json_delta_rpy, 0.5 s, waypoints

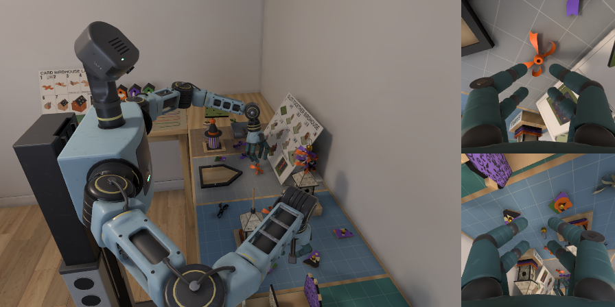R 492 -192 991, 11 30 -95, -94 33 0, 24, tips 19 -21 131, 19 20 131, -19 21 131, -19 -21 131. L 547 384 917, 11 -21 -97, 88 48 0, 27, tips 19 22 131, 19 -21 131, -19 -22 131, -19 22 131. Base. Camera 249 -726 1636, 13 85 -52, 99 -16 -1

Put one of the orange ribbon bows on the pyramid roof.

{"right": {"position": {"x": 0.2, "y": -0.2, "z": 0.4}, "rotation": {"roll": -0.1, "pitch": 0.1, "yaw": 0.4}, "thumb": {"thumb_x": 0.0, "thumb_y": 0.2, "thumb_z": 0.3}, "index": {"index_x": 0.0, "index_y": 0.3, "index_z": 0.1}, "middle": {"middle_x": 0.0, "middle_y": -0.2, "middle_z": 0.2}, "ring": {"ring_x": 0.0, "ring_y": 0.0, "ring_z": 0.2}}, "left": {"position": {"x": 0.3, "y": 4.5, "z": -4.6}, "rotation": {"roll": -3.5, "pitch": -2.5, "yaw": -20.5}, "grip": 0.22, "thumb": {"thumb_x": 0.0, "thumb_y": -0.2, "thumb_z": 0.0}, "index": {"index_x": 0.0, "index_y": 0.1, "index_z": 0.0}, "middle": {"middle_x": 0.0, "middle_y": 0.1, "middle_z": 0.1}, "ring": {"ring_x": 0.0, "ring_y": -1.0, "ring_z": 0.0}}, "base": {"forward": 0.1, "left": 0.0, "turn_left": 0.0}}
